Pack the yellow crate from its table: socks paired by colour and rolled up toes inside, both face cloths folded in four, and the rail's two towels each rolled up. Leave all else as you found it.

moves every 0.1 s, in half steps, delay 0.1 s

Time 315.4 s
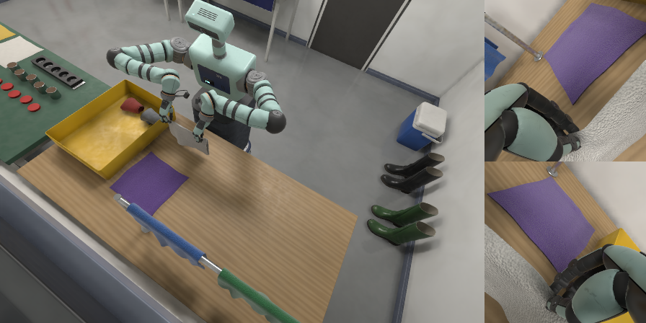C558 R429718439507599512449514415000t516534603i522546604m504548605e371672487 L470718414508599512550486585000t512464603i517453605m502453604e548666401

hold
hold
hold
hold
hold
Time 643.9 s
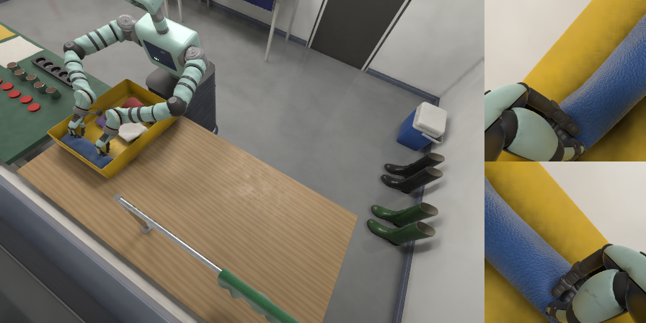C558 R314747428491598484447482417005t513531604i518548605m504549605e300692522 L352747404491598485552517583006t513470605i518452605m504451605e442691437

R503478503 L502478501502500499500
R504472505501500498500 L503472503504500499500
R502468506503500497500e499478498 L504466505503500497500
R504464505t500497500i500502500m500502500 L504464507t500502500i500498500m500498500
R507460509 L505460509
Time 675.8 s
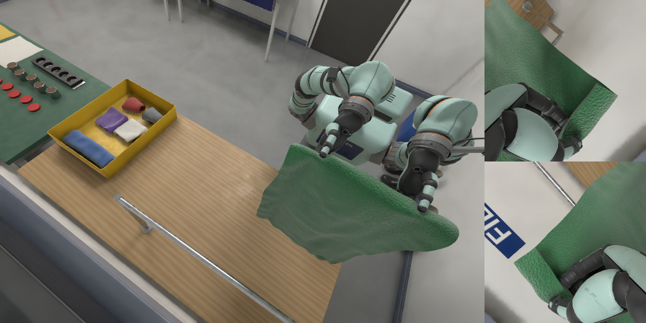C558 R543581305448469420483595474000t514536603i518548605m503546604e565617400 L579580281449469420517405526002t514465602i517451605m504452604e656617343

hold
hold
hold
hold
hold
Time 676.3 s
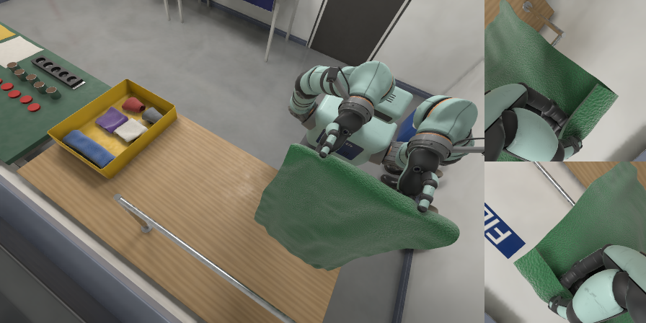C558 R543581305448469420483595474000t514536603i518548605m503546604e565617400 L579580281449469420517405526002t514465602i517451605m504452604e656617343

hold
hold
hold
hold
hold
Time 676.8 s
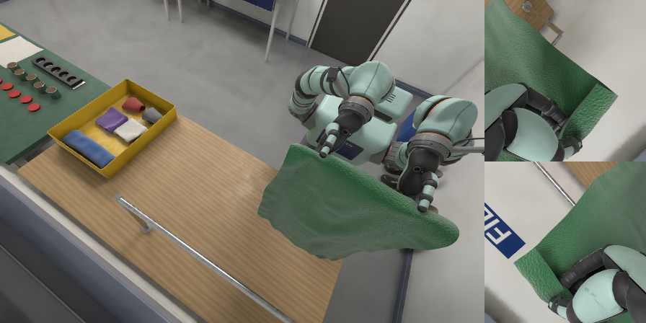C558 R543581305448469420483595474000t514536603i518548605m503546604e565617400 L579580281449469420517405526002t514465602i517451605m504452604e656617343

hold
hold
hold
hold
hold
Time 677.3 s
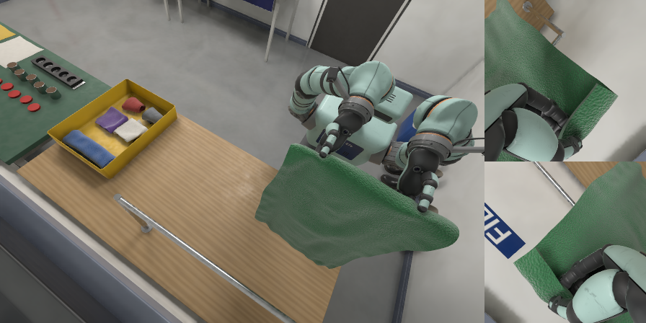C558 R543581305448469420483595474000t514536603i518548605m503546604e565617400 L579580281449469420517405526002t514465602i517451605m504452604e656617343

hold
hold
hold
hold
hold
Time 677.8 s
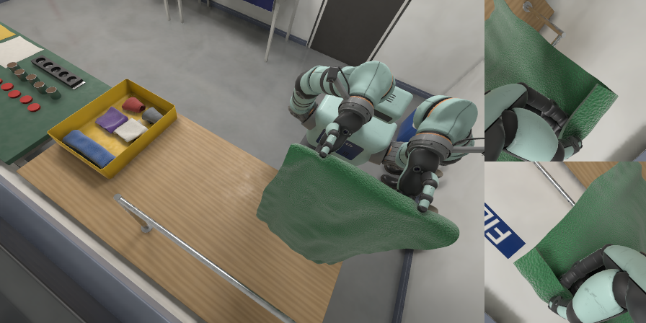C558 R543581305448469420483595474000t514536603i518548605m503546604e565617400 L579580281449469420517405526002t514465602i517451605m504452604e656617343

hold
hold
hold
hold
hold
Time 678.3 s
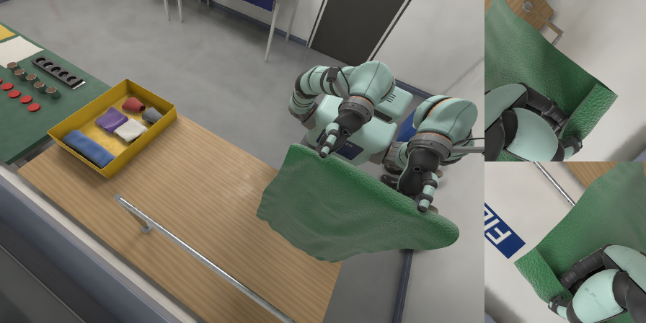C558 R543581305448469420483595474000t514536603i518548605m503546604e565617400 L579580281449469420517405526002t514465602i517451605m504452604e656617343

hold
hold
hold
hold
hold
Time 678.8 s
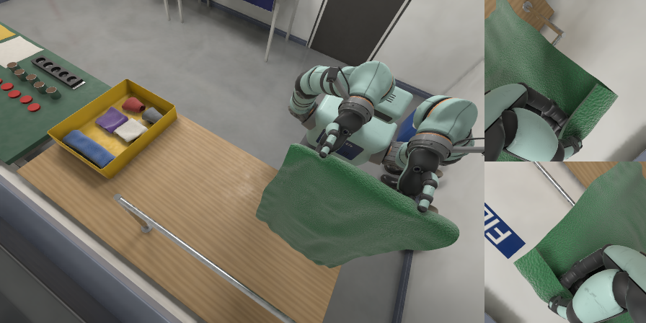C558 R543581305448469420483595474000t514536603i518548605m503546604e565617400 L579580281449469420517405526002t514465602i517451605m504452604e656617343

hold
hold
hold
hold
hold
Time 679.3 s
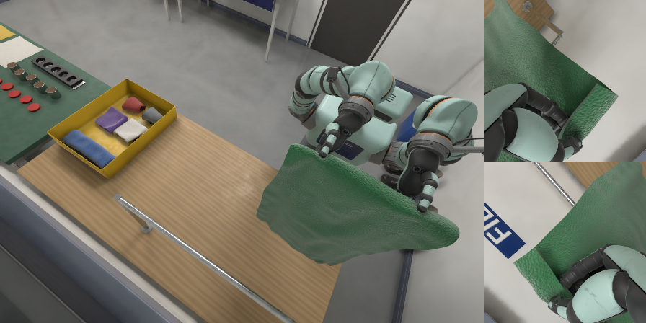C558 R543581305448469420483595474000t514536603i518548605m503546604e565617400 L579580281449469420517405526002t514465602i517451605m504452604e656617343

hold
hold
hold
hold
hold
hold
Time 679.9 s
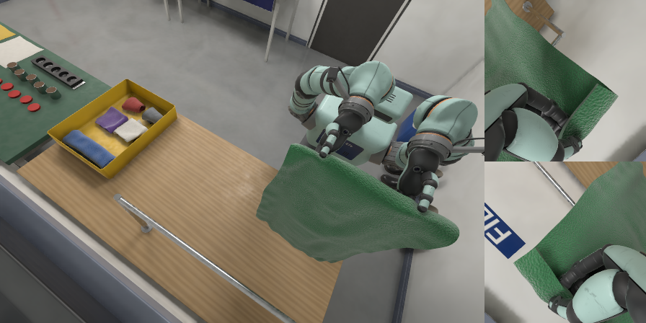C558 R543581305448469420483595474000t514536603i518548605m503546604e565617400 L579580281449469420517405526002t514465602i517451605m504452604e656617343

hold
hold
hold
hold
hold
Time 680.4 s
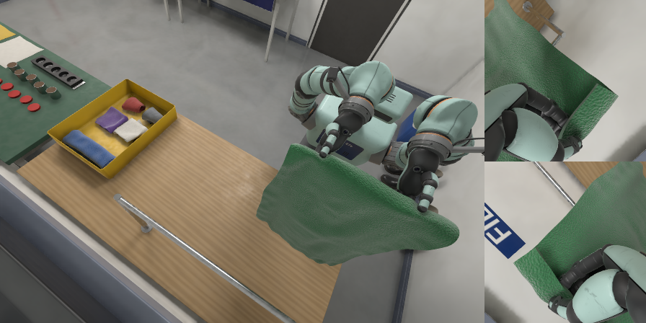C558 R543581305448469420483595474000t514536603i518548605m503546604e565617400 L579580281449469420517405526002t514465602i517451605m504452604e656617343

hold
hold
R493510491 L495510491
R486524479 L486524479500502500500
R481536468 L479536469
R475542463 L477542463
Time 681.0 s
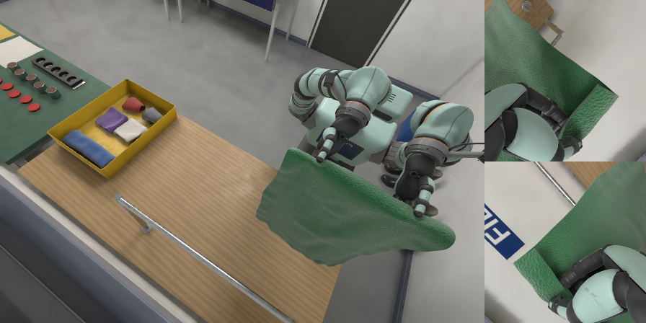C558 R541584302448469420483595474000t514536603i518548605m503546604e563619398 L577584278448469420517405526002t514465602i517451605m504452604e655619340

R475546463 L475546463
R476548465 L476548465e484520482
R476546467 L478548467
R479546469e492522477 L479546471
R481548470 L479548471
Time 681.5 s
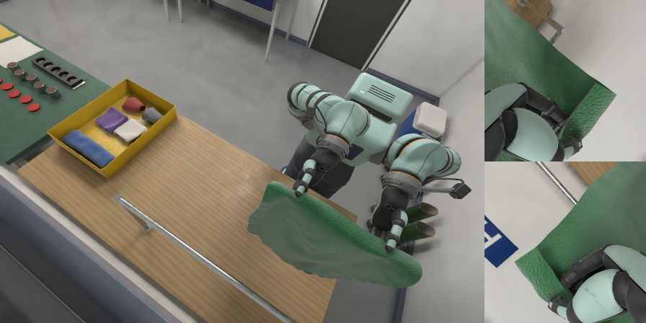C558 R534597291448469420483595474000t514536603i518548605m503546604e560624393 L570597268448469420517405526002t514465602i517451605m504452604e652623335

R482548472 L482548472
R482548474 L484548473499500498500
R485548477 L485548477
R486548481 L486546481
R489546484 L489546484
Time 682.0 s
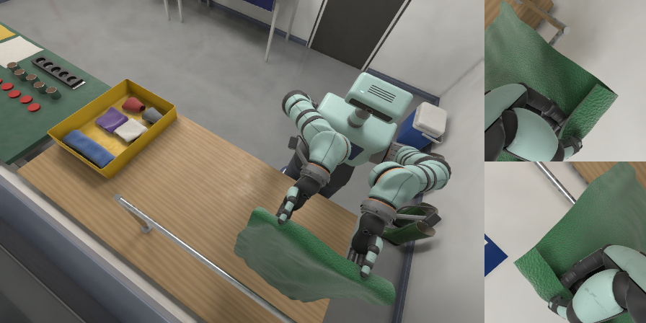C558 R528612282448469420484595474000t514536603i518548605m503546604e555630389 L564612259448469420516405526002t514465602i517451605m504452604e649630329

R490546488 L492548486
R493546490e492514492 L495546489
R494546493 L496546493
R497546497 L499546496502500499500e499510490
R499546498504500499500 L499544498504500499500e498510492
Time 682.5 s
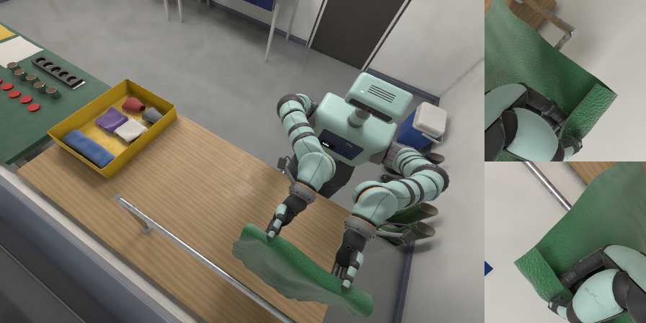C558 R526624278448469420483595474000t514536603i518548605m503546604e552632388 L561624255448469420516405526002t514465602i517451605m504452604e650633326

R500544500507500496500 L500544500505500496500e497514490
R501542502509500495500 L500544500507500494500e495516489
R501542502509500495500 L502544501509500493500e495516489
R501542502507500494500 L502542501509500493500e495516491
R501542504509500493500 L503542503509500495500e495516491
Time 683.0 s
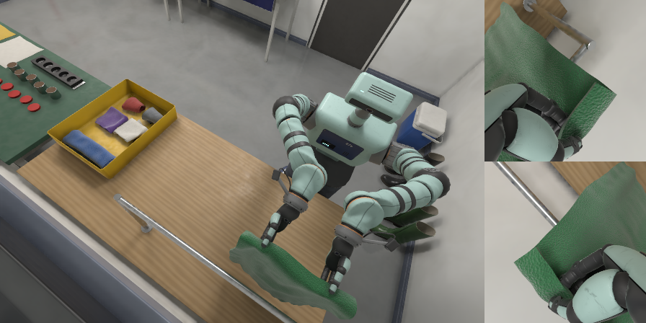C558 R525639277447476418487597480000t514536603i518548605m503546604e549636388 L561639254447476419512403520002t514465602i517451605m504452604e652635323

R506538513510500493500 L508538512511500495500e502508491
R514538521512498492500 L514536521512500492500e508504492
R521532531514500492500 L521532531514502490500e515496494
R525534539514500490500 L525534539514500490500
R528534542514500490500 L528534542514500490500t501491497
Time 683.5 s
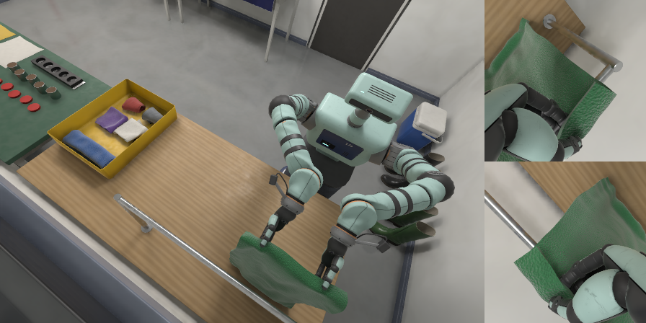C558 R528651282446489416494599491000t514536603i518548605m503546604e546634392 L564651258445489417506401509001t514465602i517450605m504452604e657634322

R529538544516500489500 L529538544516500489500
R530540546516500489500 L529540544518500489500
R530542548518500489500 L531542545518500489500m500503499
R533544549518500489500 L533544551518500489500e519490501
R536544552518500489500 L536544554517500487500i500511496e519490503
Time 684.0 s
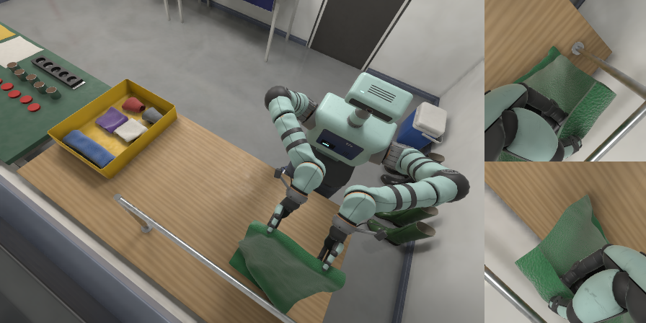C558 R536663294446506416503600505000t514536603i518548605m503546604e542631399 L572663270445506417497400495001t514465602i517450605m504452604e664631322

R539544556520500488500e499490517 L539544556517500487500e517492501
R539546558519500486500 L539548558520500488500t501491497
R540548559519500486500 L540548559520500488500
R540548559520500488500 L539548558519498486500
R539550558520500488500 L537550558519498486500
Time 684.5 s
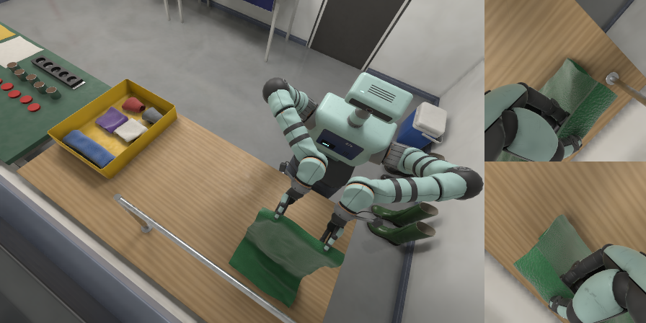C558 R546678309448526418514597522000t514536602i518548605m503547604e540629404 L582677286447526419486403478001t514464602i518450605m503452604e671628322

R537550556519502486500 L537550558519500486500
R536550554519502486500e499498502 L537550556520500488500e506498500
R537550552519500486500 L536550552520500488500
R536550552521500486500 L536550552521500486500
R534550553523500485500 L533550551522500483500
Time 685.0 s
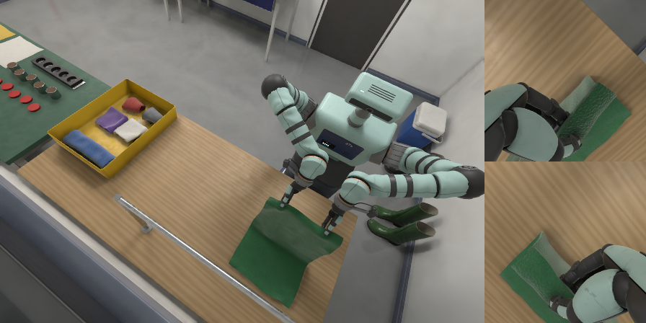C558 R555691323451543424523590536000t514536602i518549605m503547604e539628406 L591691300450543425477410464000t514464602i519449605m503452604e673627322

R533550549523500485500 L531550550523500485500
R533552549521500486500 L533552549523500485500
R533552549521500486500 L533552549521500486500
R533550549521500486500e496514487 L533550549521500486500e489514491
R531548545521500486500e498514484 L530548546521500486500e487514491
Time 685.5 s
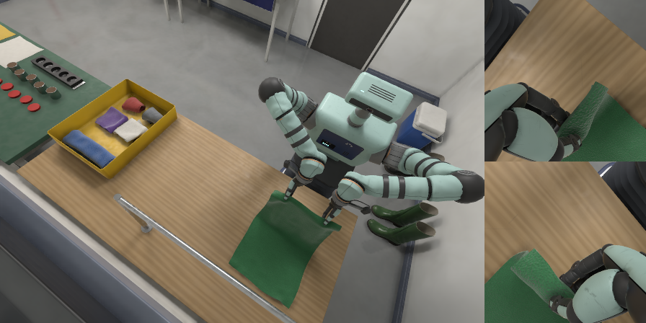C558 R564708338459565436535576555000t514537602i518549605m503547604e537631404 L600708315458565437464424445000t514464602i519449605m503452604e672631319

R525542539518500489500 L525542539518500489500
R521534531514500490500 L521534531514500492500
R517524522510500493500 L517526524510500493500
R508512514507500496500 L510512514
hold
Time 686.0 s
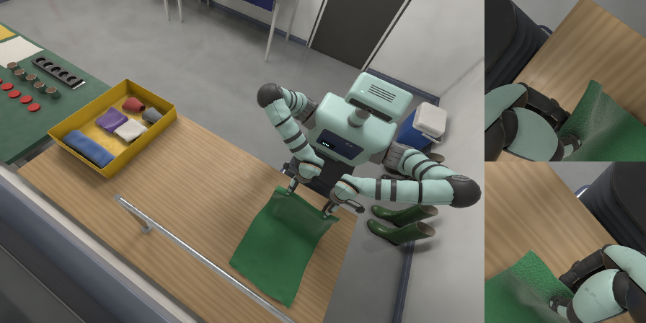C558 R570718347465576445541565564000t514537602i518549605m503547604e537634401 L606718324464576446459435436000t514464602i519449605m503452604e670634318

L501498502502500499500
hold
hold
hold
hold
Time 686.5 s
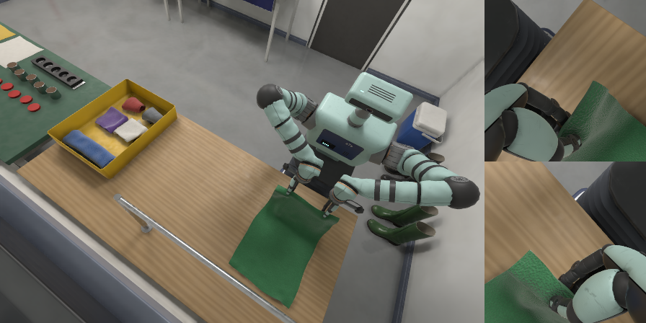C558 R570719347465577446542564565000t514537602i518549605m503547604e536635401 L606719324465577447458436435000t514464602i519449605m503452604e670634317

hold
R502496499
hold
hold
R501498502
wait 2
R508510512503500497500 L508508512503500497500
R515524525507500494500 L517522522507500494500
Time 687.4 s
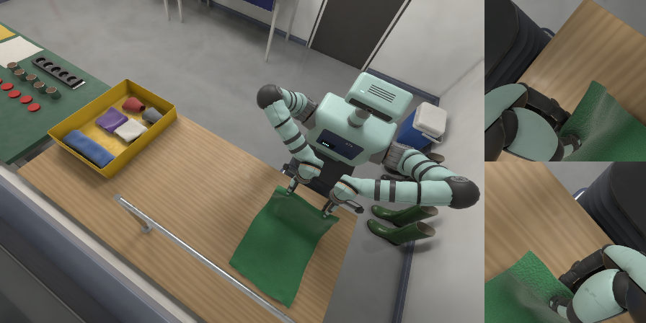C558 R570719347465577446542564565000t514537602i518549605m503547604e536635401 L606719324465577447458436435000t514464602i519449605m503452604e670634317

R519534532510500493500 L521534529510500493500
R523542537514500490500 L524542535514500490500
R522544535518500489500 L524542535516500489500
R519540532518500489500e496526478 L521540531518500489500e480526489
R516536527514500490500 L518536526516500489500e482526488
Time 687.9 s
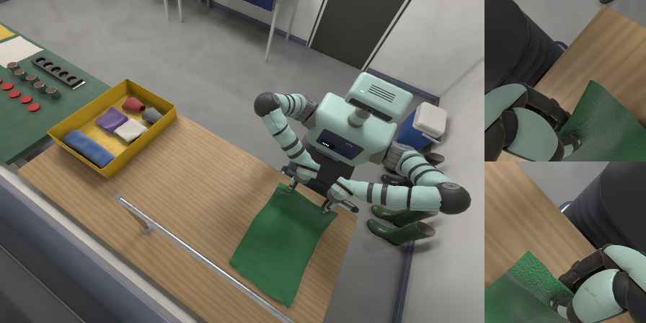C558 R576732357473587458547550573000t514537602i518549605m503547604e535641396 L613732334473587458453450427000t514463602i519449605m503452604e666640314

R515532525512500492500m501496498 L515532523512500490500
R514530521512500492500 L514530521512500492500
R512528520512500490500 L514528519512500492500
R509526516512500490500 L511526516512500492500
R508524512512498492500 L508524512512500492500
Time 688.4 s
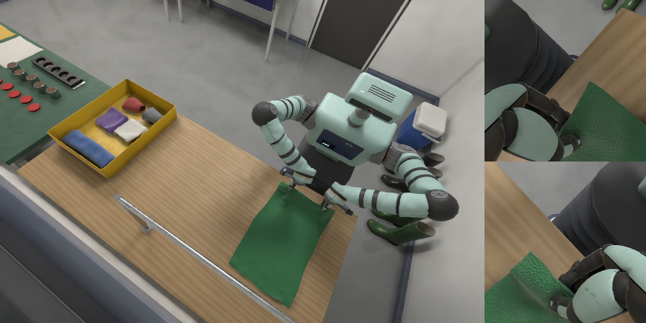C558 R580741363480593469551537578000t514537602i518549605m504547604e533649392 L616741339480593469449463422000t514463602i519449606m503452604e662648311

R507516509509500493500 L507516509510500493500
R504508505507500494500 L504508505507500496500
R500504500505500496500 L500504500505500496500
R496502495505500496500 L496502495505500496500
R493500491509500495500 L495500491507500494500
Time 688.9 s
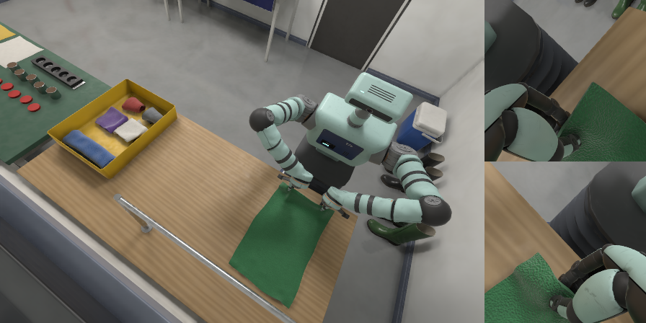C558 R580744363485596475552529580000t514537602i518549605m504547604e532654390 L616744340484596476448471420000t514463602i519449606m503452604e661653309

R490500488510500493500 L492502488510500493500
R490502486510500493500 L492502486510500493500
R490504486510500493500 L492502486510500493500
R492502488509500493500 L490502486509500493500
R492502488505500496500 L490504486507500496500e491512498
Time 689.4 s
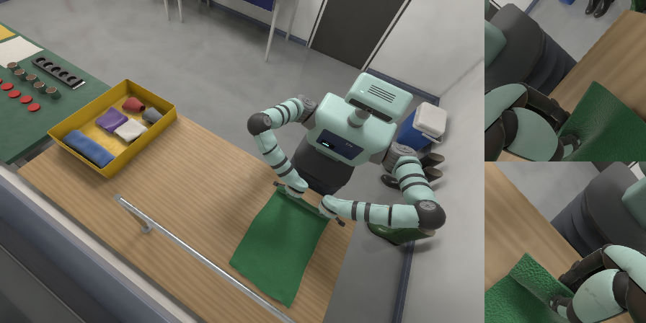C558 R578746359491599485553517583000t514537602i518549605m504547604e530659389 L614745336491599486446483417000t514463602i519449606m503452604e660658307

R490504486503500497500 L492504486
R490504486503500497500 L492502486503500497500
R490504486504500499500 L490504486503500497500
R490504486502500499500 L490506486502500499500e495522495
R492506488e498522494 L492506488e500526492
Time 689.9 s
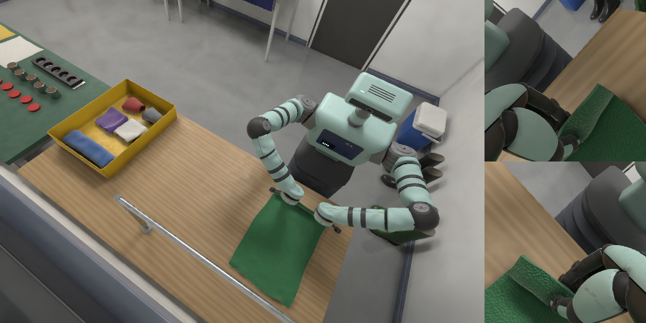C558 R575748355493599489554513583000t514537602i518549605m504547605e531662387 L611747332493599489446487417000t514463602i519449606m503452604e658661307

R492506488500500500500e496526495 L494506487e500524494
R493506490 L495506489500500500500e495518497
R493508491 L495508491e493518498
R495506495 L496506493
R497502497 L496502495
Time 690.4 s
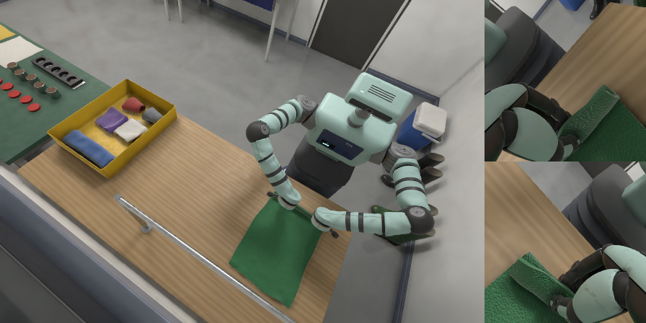C558 R573750352494599490554512583000t514537602i518549605m504547605e530667386 L609750328493599490446488417000t514463602i519449606m503452604e658666306

R499500498
L501498502
hold
hold
R501496502498500501500i499490496 L502498501498500501500
R501496502497500503500t500508497i499491497m500497499 L502498501496500501500
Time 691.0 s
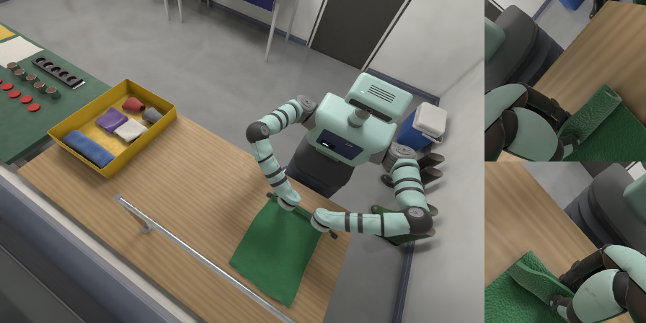C558 R573751351493599489554513583000t514537602i518549605m504547605e530667386 L609750328493599489446487417000t514463602i519449606m503452604e658666306

R500496500497500503500t500504498i499493497m500498499 L500496500495500504500t500496499i499509497m500502499
R500496500495500504500t499496501i499498499m500502500 L500496500495500504500t499505501i499503499m500498500
R498496499493500504500t499489502i500503500m500506500 L499496498495500504500t499511503i499498500m500495501
R498496499493500504500m500505501 L499496496493500504500m500496501
R497496497493500504500t499487502i500508501m500508501 L499496496493500504500t499512502i500493500m500494501
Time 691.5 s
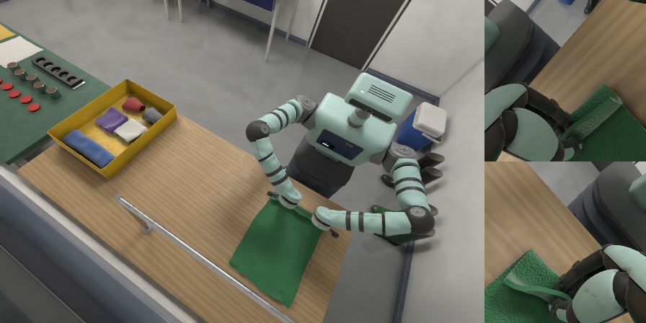C558 R572750351490598484553519583010t513529604i518551605m504551605e530665387 L608750327490598484446481418011t513471604i518448605m503448605e658664306

R497496497495500505500t500495501i500503500m500503500 L499496496493500506500t500504500i500498500m500498500
R497496497495500505500t500493500i500507500m500506500 L496496495493500506500t500507500i500494500m500494500
R496496495493500504500t500499500i500501500m500501500 L496496495493500504500t500501500i500499500m500499500
R494496493491500505500t500496500i500504500m500504500 L496498495493500504500t500504500i500496500m500496500
R494496493491500507500 L498498492491500507500
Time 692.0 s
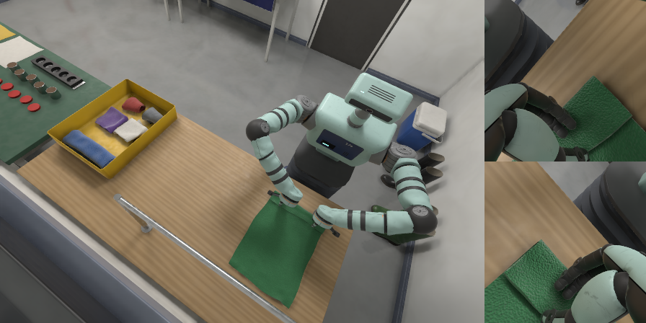C558 R570750348486596477552527581024t513521605i518557606m504557605e530664387 L607750325486596478448473419023t513478605i518443605m503443605e659663306

R490496493491500507500 L496496487491500507500
R487496491491500507500 L497496482491500505500
R485496490491500505500 L496496480491500505500
R482496488491500505500 L496496480491500507500
R482496488490500507500e501494502 L496496480490500507500e502494501
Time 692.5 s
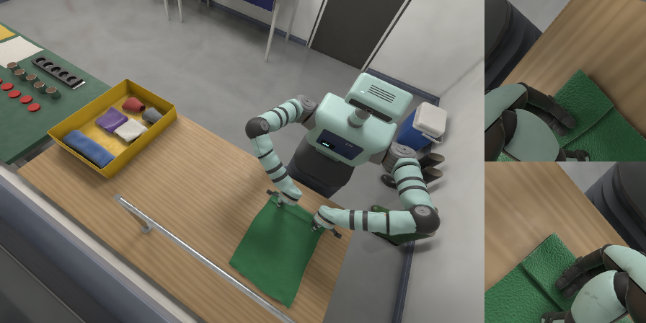C558 R566749345481593470551536578028t513519605i518559605m504559605e529663389 L606750319480593470449464422027t512481605i518441605m503441605e661662305

R483496490490500507500e502492501 L499496482490500507500e499492502
R485496492491500507500 L500496484491500507500e502494501
R486496496491502507500 L500496485491500507500e504500499
R489494497491502505500 L501494487491498507500e506500498
R492492500490504503500 L502492493493496506500
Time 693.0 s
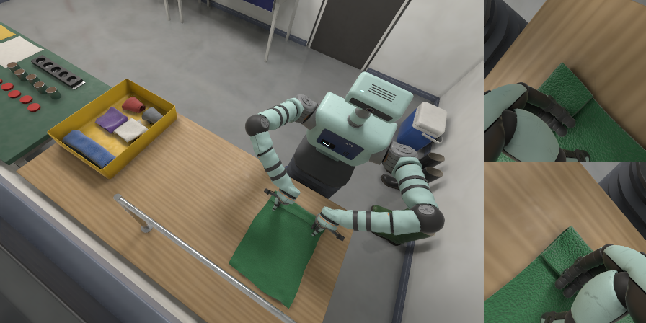C558 R562749343475589463549545575028t513519605i518559605m504559605e529661390 L605749315476589463452455425027t512481605i518441605m503441605e662660306

R494484502490508501500 L505484495494492508500
R495476504490510501500 L505476496496490509500
R495466505490510501500 L506466498496490509500
R495458505491510498500 L505458496496490509500
R495456504491510498500 L505456496498490509500
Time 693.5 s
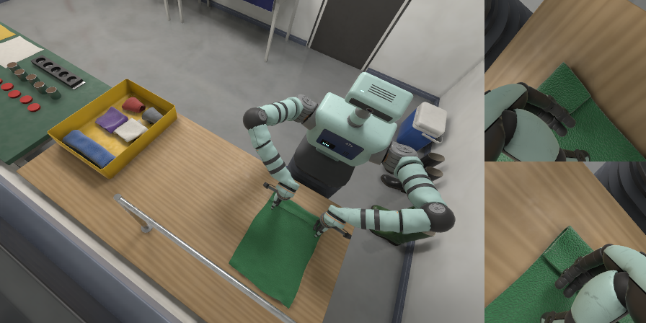C558 R560742343472585456555552565028t513519605i518559605m504559605e526656396 L606742313471585456463448423027t512481605i518441605m503441605e669655306

R497460503492508500500 L506460498498490509500
R497466503494506500500 L504466501
R499474502496506499500 L502472499499496504500
R501484502 L502484499
hold
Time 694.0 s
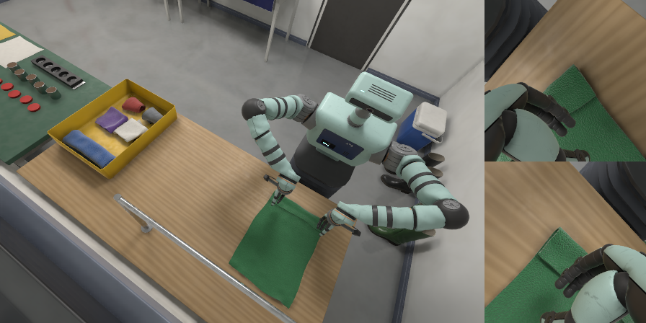C558 R559734343469583453559555559028t513519605i518559605m504559605e525651401 L607734312470583453470445422027t512481605i518441605m503441605e674651307

hold
R501498502
B499500500
B492500500
B482500500
B479500500
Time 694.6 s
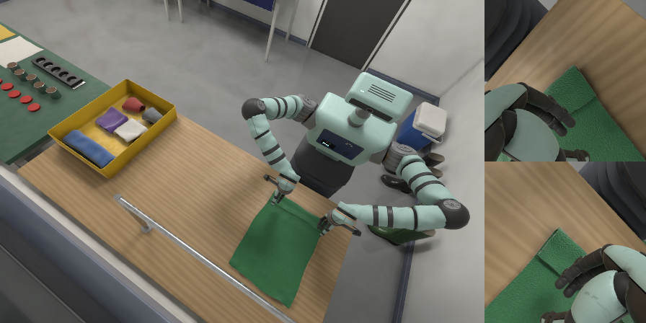C558 R560735344470583454559554559028t513519605i518559605m504559605e527651404 L608735313470583454470446422027t512481605i518441605m503441605e676651310

B486500500
hold
hold
hold
hold
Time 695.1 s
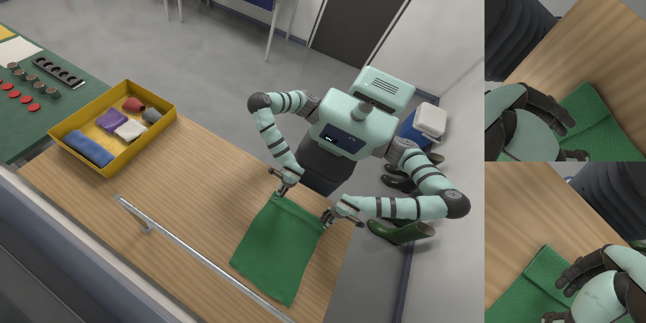C558 R563735349470583454559555559028t513519605i518559605m504559605e529652407 L611735318470583454470445422027t512481605i518441605m503441605e678651313

hold
hold
hold
hold
hold
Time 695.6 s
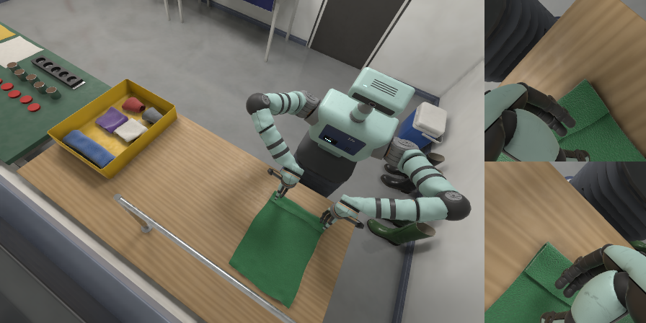C558 R563734349469583453559555559028t513519605i518559605m504559605e529652407 L611734318470583453470445422027t512481605i518441605m503441605e678651313

R500496500500508500500m500501500 L502496499500492500500
R501492504502518499500t500499500i500501500 L505492503502482499500t500502500i500498500m500498500
R501490504502526499500m500501500 L505490503502474499500
R499490502501530498500t500498500i500502500m500502500 L504490499502470499500
R499492502501532498500m500501500 L502492499503468497500i500499500
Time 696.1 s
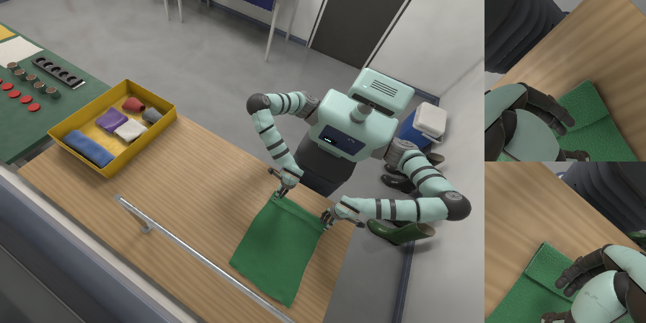C558 R562733349463584459568554550029t512518605i518560605m504560605e529650407 L612733318477584450482446418030t512482605i518439605m503439605e678649314

R499494502503534497500t500498500i500502500m500502500 L502494499503466497500t500502500i500499500m500499500
R498494501503536497500m500501500 L502492499504464499500i500499500
R500492500504536499500t500498500i500502500m500502500e510488493 L502492501504464499500i500498500m500498500e491490507
R501492502504536499500m500501500e512486492 L504494501503464497500e490484509
R501494502501536498500m500501500 L502492499501464498500t500502500m500498500
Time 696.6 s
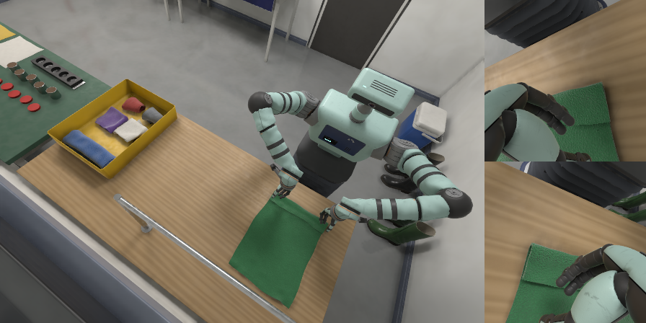C558 R562732350454586476582551527034t512516605i518563605m504563605e532647406 L612732317496586449509450414034t512484605i518437605m503438605e676646315

R501494502501536498500m500501500 L501494502502464499500i500499500
R501496502503536497500t500498500i500501500m500502500 L501496502504464499500i500499500m500499500
R500496500503534497500m500501500 L500496500503464497500i500499500m500499500
R500494500502534499500i500502500m500501500 L500496500503466497500t501502500i500498500m500499500
R500494500502536499500m500501500 L502496499504466499500m500499500
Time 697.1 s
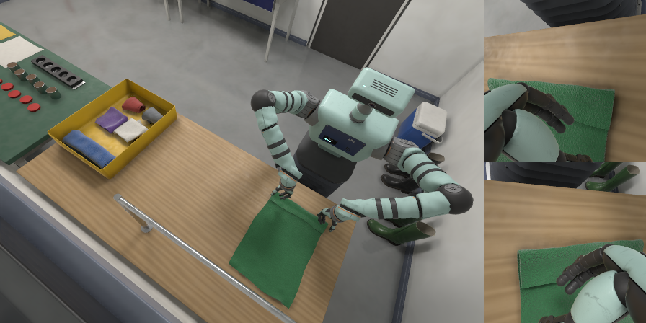C558 R561732350452587493587549502037t512514605i518564605m504565605e533645406 L613732317513587453535451420037t512485605i518436606m503436606e675644317

R502496501503536497500t501498500i500502500m500502500e512490492 L502494499502464499500i500498500m500498500
R502496501503534497500 L501494502502464499500t500501500
R500496500501534498500 L501496502503464497500t500502500m500498500e497506497
R500496500501536498500t500499500i500501500m500501500e499502498 L498496501503464497500i500499500
R501498502504536499500t500498500i500502500m500501500e495510497 L500498500504464499500t500502500i500499500e497506497
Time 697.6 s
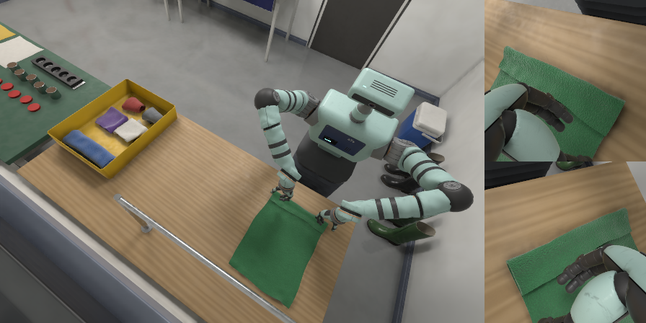C558 R561731350455588513583547470041t513512605i518566605m503566605e536642405 L613731317531588464561453437042t513488605i518434605m503433606e674643317

R501498502501536498500m500501500 L501498502502466499500i500499500
R500496500499534498500t500499500e490512503 L501498502502466501500e503504497
R501496502497530497500 L501498502502470506500e512514490
R503498503493524498500 L502498501498476509500
R503498503491520498500 L502496501496478509500
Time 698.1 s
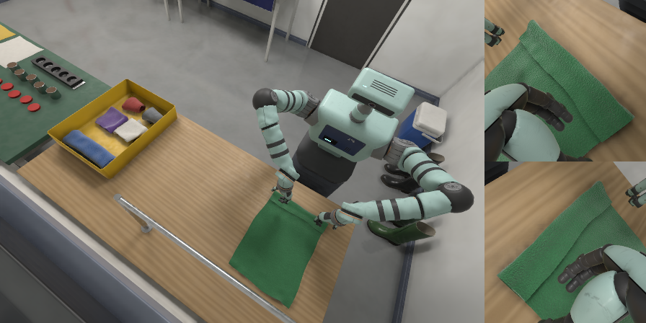C558 R561731351463589526571545446044t513511605i518568605m503567605e534643407 L613732317538589477579455458044t513489605i518433605m503433606e677643317

R503498503489520499500 L503496503498480509500
R501498504489522499500 L501498504498480509500
R501498504491520498500 L501500504498480509500
R503500503491520498500 L501500504498480509500
R503500503491520498500e499496504 L503498503498480509500e506500500
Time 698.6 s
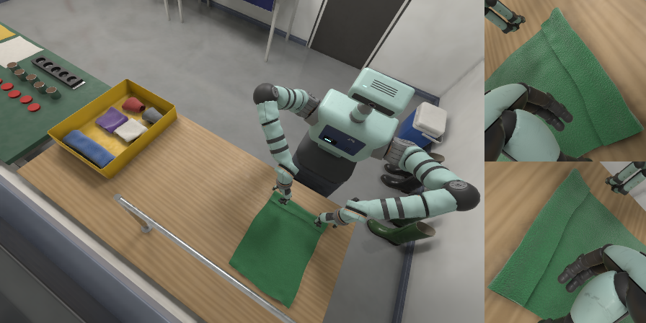C558 R562732351470592525559539429044t513511605i518568605m503567605e535639410 L613732318535592483589462475044t513489605i518433605m503433606e679640318

R504500505491520498500e492504508 L504498505498478509500e512504497
R505500505491522498500e490508507 L502500506498478509500e511508495
R505500503491522498500e490508507 L502502506496480509500e509508493
R505500503491520498500e490508507 L502502506496480509500
R505502505491520498500e489510505 L500500508498480509500e506502498
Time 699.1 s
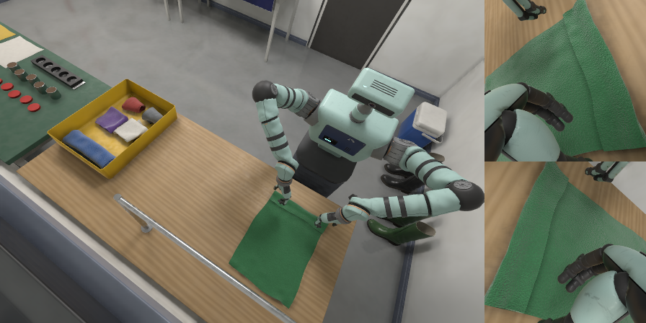C558 R563733351476594522544531416044t513511605i518568605m503567605e533640412 L614733319530595487595469495044t513489605i518433605m503433606e682640318

R505502505491520498500 L502502508498480509500e509510493
R505500505489522499500 L502502506498478509500e505508495
R507502504489522499500 L502502508498478509500
R507502504491520498500 L502502508498478509500
R505502505491520498500 L500502508498480509500
